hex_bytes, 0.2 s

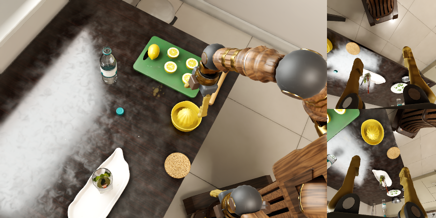R 195 938 470, -8 99 -12, 33 -9 -94, 100. L 261 957 119, 0 100 0, 28 0 -96, 100. Camera 1222, 9 91 41, 100 -10 0

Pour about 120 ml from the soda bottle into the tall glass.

6217C999A7376547C0000800800800800800800000
